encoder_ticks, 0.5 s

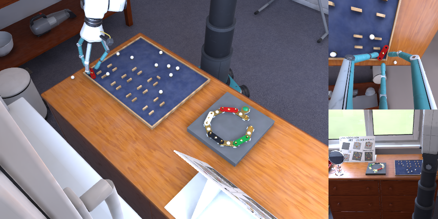R joints -52 30 33 113 29 -76 80, 79 -659 41, -5 -26 -96, 0 -97 26, 34, tips 0 -23 199, 21 12 199, -21 12 199. Torso joints 548. Base. Camera 998 -736 837, -58 24 -78, 42 91 -3
1460,2390,2422,3332,2377,1189,2958,34,0,-23,199,21,12,199,-21,12,199,548,0,0,2048

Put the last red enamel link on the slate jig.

1456,2384,2443,3317,2421,1221,2919,35,0,-23,200,20,11,199,-20,12,199,548,0,0,2048
